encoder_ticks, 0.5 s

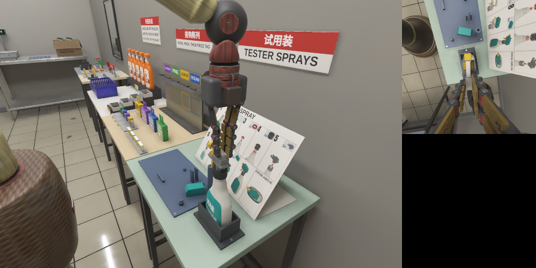R joints 30 20 21 80 -2 58 68, 580 -328 272, 0 -3 -100, 99 -14 0, 13. Torso joints 252. Camera 297 -689 548, 47 76 -46, 85 -53 0
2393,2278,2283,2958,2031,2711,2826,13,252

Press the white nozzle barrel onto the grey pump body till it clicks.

2393,2282,2292,2963,2031,2693,2826,0,252
